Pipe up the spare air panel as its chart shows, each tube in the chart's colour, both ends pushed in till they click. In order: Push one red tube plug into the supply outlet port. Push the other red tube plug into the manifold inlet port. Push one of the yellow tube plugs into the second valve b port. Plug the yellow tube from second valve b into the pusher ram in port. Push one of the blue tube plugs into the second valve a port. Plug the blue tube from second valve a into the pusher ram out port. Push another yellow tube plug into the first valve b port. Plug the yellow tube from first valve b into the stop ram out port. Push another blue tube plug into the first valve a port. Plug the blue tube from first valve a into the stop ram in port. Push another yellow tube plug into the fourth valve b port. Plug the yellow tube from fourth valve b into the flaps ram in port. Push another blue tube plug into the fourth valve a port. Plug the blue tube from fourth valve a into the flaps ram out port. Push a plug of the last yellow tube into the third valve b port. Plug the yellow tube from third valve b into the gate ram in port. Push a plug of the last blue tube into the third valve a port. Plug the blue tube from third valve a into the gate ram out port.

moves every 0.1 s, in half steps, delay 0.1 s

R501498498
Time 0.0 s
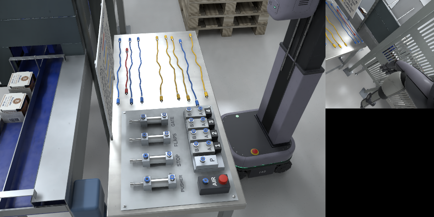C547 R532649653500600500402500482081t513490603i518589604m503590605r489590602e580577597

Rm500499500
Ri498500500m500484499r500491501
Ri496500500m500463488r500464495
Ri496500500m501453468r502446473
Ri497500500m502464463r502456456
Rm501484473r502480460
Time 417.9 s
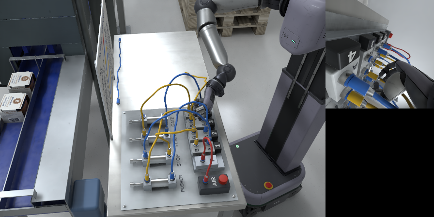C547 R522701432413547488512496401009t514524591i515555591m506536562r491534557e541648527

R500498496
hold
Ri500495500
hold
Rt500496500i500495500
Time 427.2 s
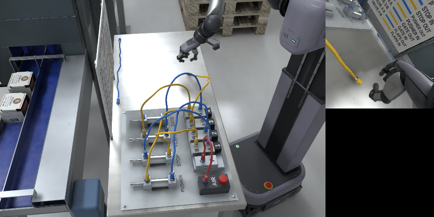C547 R525707513499600505403500476014t514521590i514558592m506537562r492534555e572639584

R515528474498456499500
R514526476498458499500
R510518483499470502500
R506510490499482502500
R503502495
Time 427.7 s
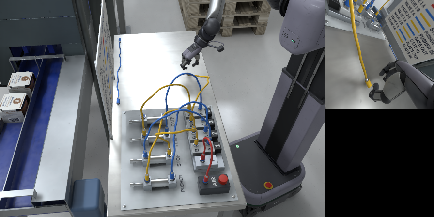C547 R527711509497600504412499453014t514521590i514558592m506537562r492534555e572639585

hold
hold
R501512498503500499500t500501500
R501528498t500503500i500497499
R500542500t500502500i500498500
R500546500503502499500t500503499i500497499
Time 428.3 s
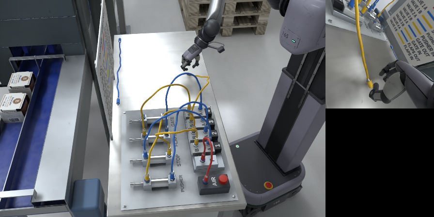C547 R527714509497600505412500452012t514522590i514557591m506537562r492534555e572641584

R500542500t501500500i500499500
R500536500502500501500t500501499i500497499
Rt500499501i500501501
R500510500
hold
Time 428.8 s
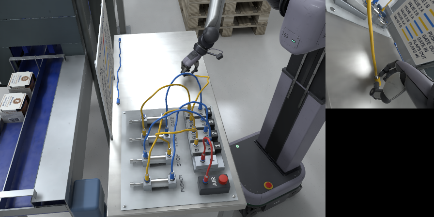C547 R527721509497600506412500452010t514524590i515555591m506537562r492534555e570643582

hold
hold
Rt500505500i500494500
hold
Ri501494500
Ri501494500
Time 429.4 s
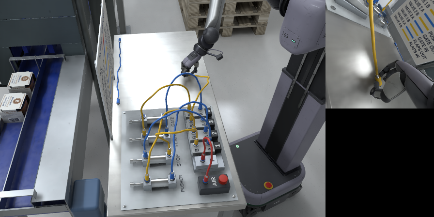C547 R527722509497600506412500452005t514527591i515551592m506537562r492534555e570643582

Rt500497499i500499499
Rt501503497i501495496m500500499r500500499
R501500498t502509494i502491493m500500497r500500497
Rt502513494i503488493
Ri502489494m500500497
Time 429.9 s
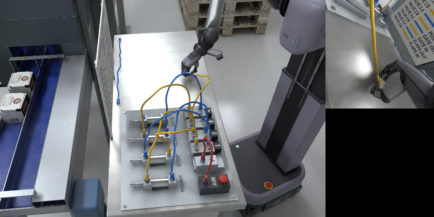C547 R527722509497600506412500452003t515527589i516548591m506537560r492534554e570644582

Rt501513494i503487494m500500497r500500498
Rt501514493i503487493r500500498
Rm500500497r500500498
Ri503487492r500500498
hold
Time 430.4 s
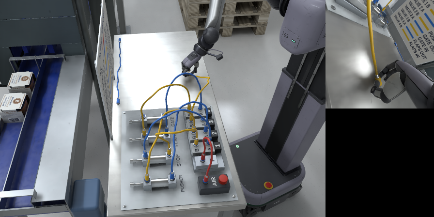C547 R527722509497600506412500452003t515527590i515548592m506537555r492534550e570644582

R501496498m500500498r500500498
R499480497
R494464494496502500500
R480450482488504497500m500501499r500501499
R461446468477506496500
R438450448465508496500e486510488
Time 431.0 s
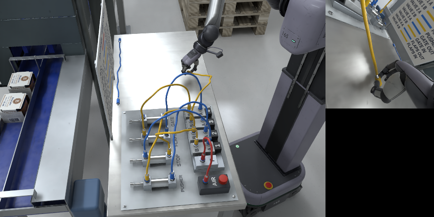C547 R526717508498600502412499453003t515527590i515548592m506538553r492534548e570642583

R418458434459510495500e475524479
R406466423455512495500r500501499e464538466
R399468419453514494500
R398470416451514493500
R398472416451514493500
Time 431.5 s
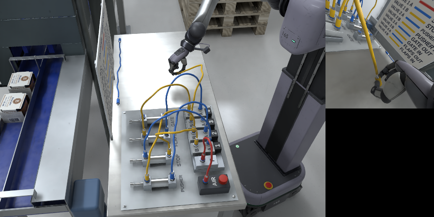C547 R509709493502596474408491461003t515527590i515548592m506538553r492536547e564648576

R398472416452516491500
R398472416453518489500e453542429
R399472414453518489500e454542423
R403476412456518489500e456540415
R415480403456520489500e459540407
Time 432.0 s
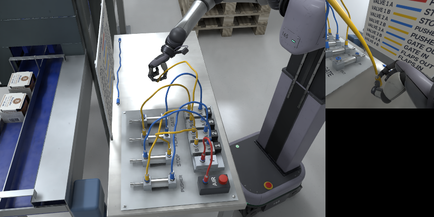C547 R489703476504582444404488475003t514528590i515548592m506538553r492536547e554656562

R432484394457520487500e464540401
R458490381456516484500e471542398
R479496372457510482500e478540398
R496502375463506484500
R502506388470504485500
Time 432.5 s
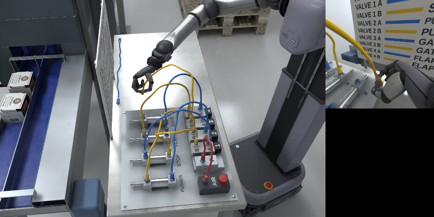C547 R478700452505561421401493488002t514528589i515548592m506538553r492536547e548663542

R506516413
R505524438
R504520465
R503512483
hold
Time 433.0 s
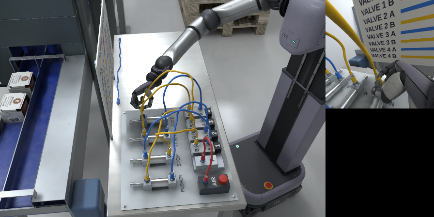C547 R478703438507552415401498490002t514528589i515548592m506538553r492536547e547666531

hold
hold
hold
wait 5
Rt503513494i503486491
hold
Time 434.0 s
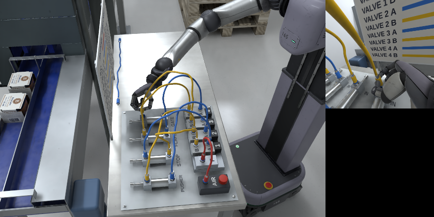C547 R478704437507552415401498490002t514528589i515548592m506538553r492536547e548666531

hold
hold
R504498498498500499500
R504500498490500497500
R505502496482500495500
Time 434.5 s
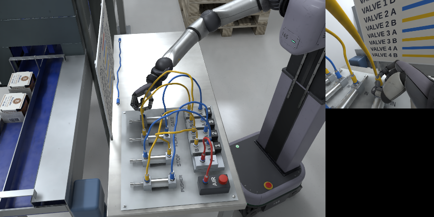C547 R478704437507552415401498490002t514528589i516548592m506538553r492536547e547666531

R504502498478500494500
R505504496476500493500
R503506499
R504506498
R503508499496500500500
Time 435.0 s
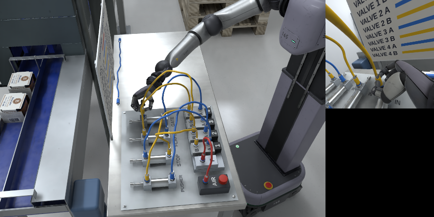C547 R479704437510540409401501490002t514528589i516548592m506538553r492536547e551672529

R504510498
R503510499
R502512501
R503514499t504513495
R503518499
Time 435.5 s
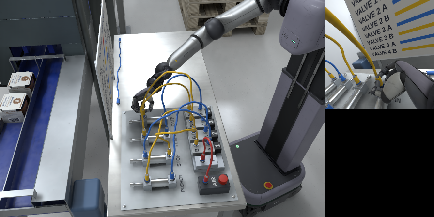C547 R479706437510538408401501490002t514528589i516547592m506538553r492536547e552674527

hold
R503514499
hold
hold
hold
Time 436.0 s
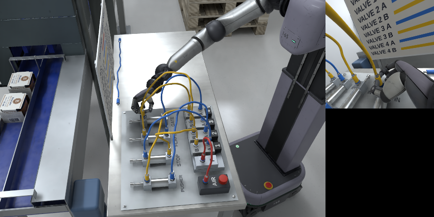C547 R478707437509538408400500490002t516528590i516547592m506538553r492536547e553675526

R504504498t501510496i502489493
R504500498500500500500t500503499i500496498
Rt500499500i500501500
R504498498t500498500i500502500
R505490496509500501500t500497501i500503500
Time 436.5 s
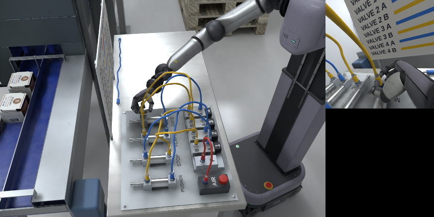C547 R479707437509538408400500490004t516527590i515549592m506538553r492536547e553675527

R505482496518500501500t500496500i500503500
R505476499524500502500i500503500
R505476503526500503500i500503500m500500501r500500501
R504480505520500502500t499501500m500499504r500499504
Ri499502500m500500505
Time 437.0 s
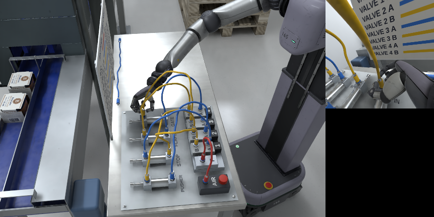C547 R479704437509549414401500490010t516523590i515553592m506538553r492536547e546664531

R503492502506502501500m500500505r500499505
Rt499501501m499500505r500499504
R503498499r500499504
R501498498500500500500m500499503
hold
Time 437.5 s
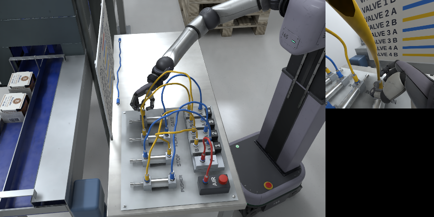C547 R479703437508553415400500491009t514524591i514555592m505537561r492534554e546664532

hold
hold
hold
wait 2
R505498499
hold
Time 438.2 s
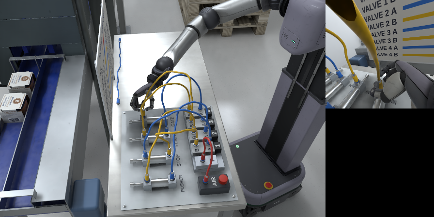C547 R479703437508553415400500490009t514524591i514555592m506536562r492534555e546663532

hold
hold
hold
R503498502t500504500i501494500
R504498505502500501500
Ri501494500
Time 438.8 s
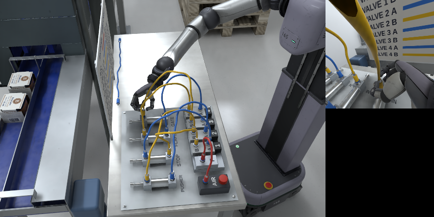C547 R480703437508553415400500490004t514527591i515551592m506536562r492534555e546664532

R502498504t500502500i500494500
Ri500494500
Rt500502500i501494499
Rt501502498i501496497
Rt501506496i502492495m500500498r500500498
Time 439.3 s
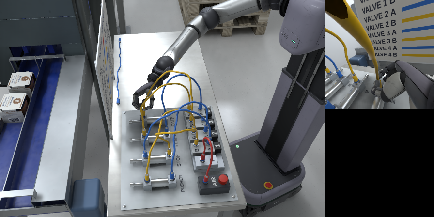C547 R479703438508553416400500490001t514528591i516546593m506536562r492534555e546664533

R499500495t501510495i502490494m500500497
R496500491t501509496r500500497
R497502494t501508497i501492495m500500497
R498508496t500505498i501494497m500500497r500500498
R501514498r500500498
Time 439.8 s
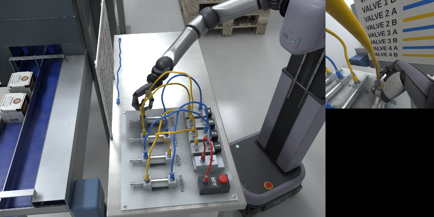C547 R479703437508553416400500490000t515529590i516545592m506537558r492534552e546663531

R500518500t501507497i502493496m500500497r500500498
R502524501i502492496r500500498
R502528501t500508497i501492495m500500498r500500498
R500528500t499509497i499491495m500500498r500501498
R500530500i497492495m500501498
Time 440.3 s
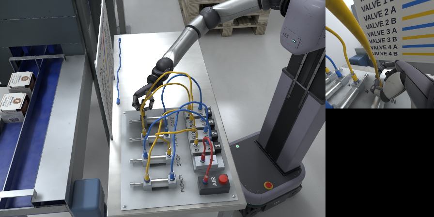C547 R479705438508553415400499490000t517529589i520544592m506537554r492534549e546663530

hold
Rr500501499
hold
hold
R503512502
R503498502
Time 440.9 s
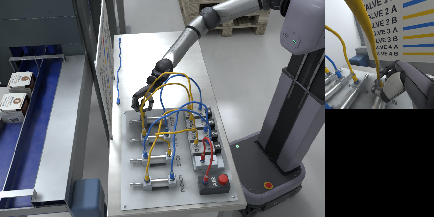C547 R479705437507552415400499490000t515530589i516545592m506538553r492535547e546662530

R503492502
R503490502
hold
R503490499t501507497i502491495r499501499
R503492499t500504498i501493496
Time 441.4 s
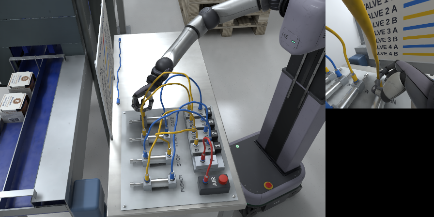C547 R479705437508553416400500490000t515530590i516546593m506538553r492536547e546663531

Rt500503499i501494497
Rm500500501r500500501
hold
Rt501504498
hold
R503492499
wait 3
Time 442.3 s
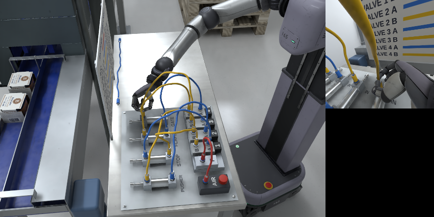C547 R479704437508553416400500490000t513529590i515545593m506538554r491536547e546663531

R504494500
hold
hold
R504500500t502502502i501497500m500500501r500499501
Rt502491511i498513511m500500502r500499504
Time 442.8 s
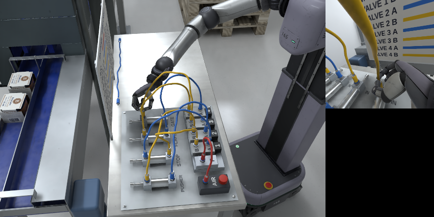C547 R479704437508553416400500490000t513529590i516545593m506538554r491536548e546663531

R503502499t496470515i496535513m500499506r500499504
R503504499500498500500t498467511i497541508m500500505r500499505
R503502499494496499500t499472503m500500505r500499504e497494498
R502502501487496499500t501485498m500500504r500499504
R501500510480496498500
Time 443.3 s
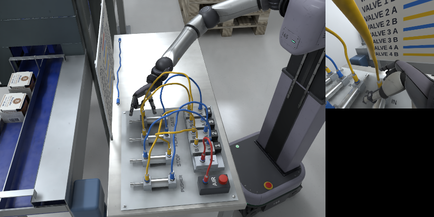C547 R479704437510551414401500489056t513493604i512587605m506537561r491534554e546662531

R498502527476496498500
R497500549476496498500
R496500571482496499500
R493498584495496501500
R493496584513494505500
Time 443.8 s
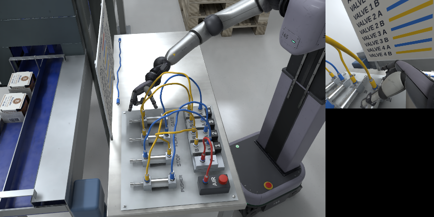C547 R478704447513539409401501486059t513490604i512588604m506537562r491534556e553673536

R490494577527490509500
R483496571538488510500
R475496568541488510500
R468498567543488509500
R466498568543490509500
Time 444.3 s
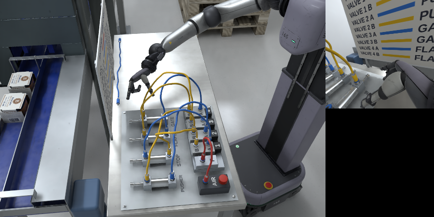C547 R474704462516559421402498479059t513490604i512588604m506537562r491534556e550666543

R466498568543490509500
R466502563543490509500
R470510557541488510500
R478522538536490509500
R489534515528492507500
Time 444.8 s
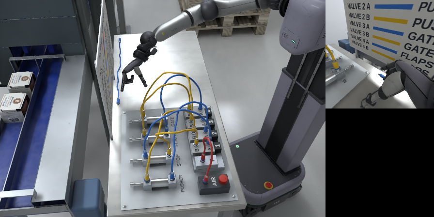C547 R467707475516580442404499471059t513490604i512588604m506537562r491534556e547659542

R498534496519496504500
R502524489511498502500
hold
hold
hold
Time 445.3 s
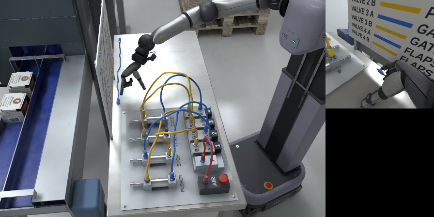C547 R466712475516585450405500470059t513490604i512588604m506537562r491534556e546659539

R503498499
hold
hold
R503500499
R503502499
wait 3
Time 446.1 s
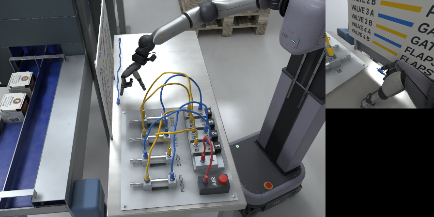C547 R466712475516585450405500470059t513490604i512588604m506537562r491534556e546660539

hold
R503498495 B500499500
R505498491 B500496500
R506498485 B500493500
R509498480 B500490500
R512498475 B499488500
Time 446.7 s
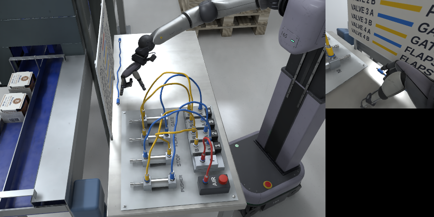C547 R466712475516585450405500470059t513490604i512588604m506537562r491534556e545660540

R515496470 B499486500
R518496464 B499486500
R517496462 B500485500
R517498462 B500485500
R516500463 B499485500
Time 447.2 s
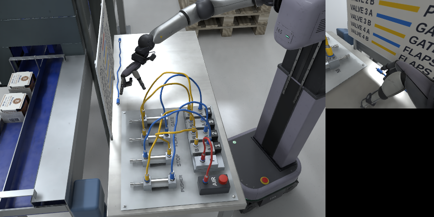C547 R466712475516585450405500470059t513490604i512588604m506537562r491534556e541659546

R514500467 B499487500
R515496470 B500489500
R512496475 B500492499
R509498480 B500494500
hold
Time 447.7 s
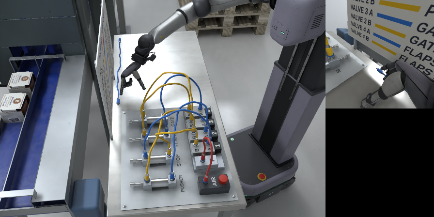C547 R466712475516585450405500470059t513490604i512588604m506537562r491534556e539659549

hold
hold
hold
R503498499
hold
hold
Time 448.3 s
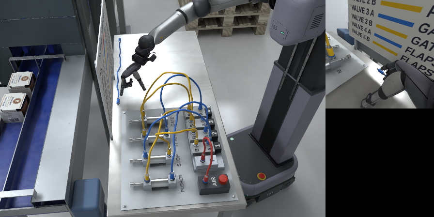C547 R466712474516585450405500470059t513490604i512588604m506537562r491534556e539659549

R501498494497514501500
R500500488493528500500
R500502484488540500500
R501504482486544501500
R500504479486546501500
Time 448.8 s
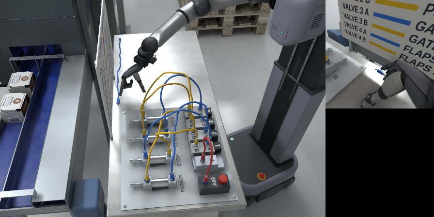C547 R466713472507582444401499487059t513490604i512588604m506537562r491534556e539659550

R500504479486546501500
R499502478486546501500
R498504480486546501500
R498504480485548503500e519544472
R495506481487546502500e518542464
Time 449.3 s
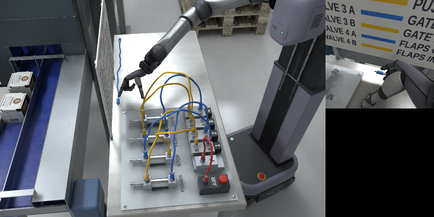C547 R464714468488577437402499518059t513490603i512588604m506537562r491534556e541665548

R486514485489538503500
R475524488492526502500
R475532491
R485536494
R499526497500502500500
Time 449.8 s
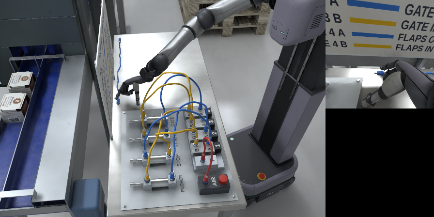C547 R460718466476573436406500535059t513490603i512588604m506537562r491534556e543670539

R513514501
R530504501
R542498503
R551498504
R557498505
